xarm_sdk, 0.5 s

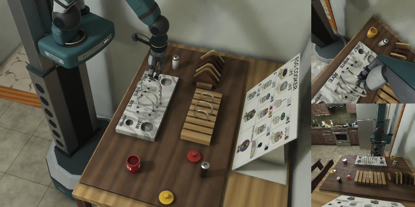R 445 54 144, 12 -59 -80, -16 78 -60, 2, tips 15 35 124, 20 50 125, 4 53 124. Base. Camera 1046 -739 1066, -40 55 -73, 81 59 0
arm.set_servo_cartesian([445.2, 54.0, 143.8, -143.0, -0.2, -168.3])
arm.set_gripper_position(17)
arm.move_thumb(15.0, 34.6, 124.3)
arm.move_index(20.5, 50.2, 125.5)
arm.move_middle(3.8, 52.9, 124.4)
base.move(0.0, 0.0, 0.0)

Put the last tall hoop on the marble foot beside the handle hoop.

arm.set_servo_cartesian([444.9, 55.0, 139.9, -143.0, -0.2, -167.8])
arm.set_gripper_position(3)
arm.move_thumb(15.1, 37.7, 124.2)
arm.move_index(20.8, 51.5, 125.0)
arm.move_middle(3.9, 52.7, 124.8)
base.move(0.1, 0.0, 0.0)
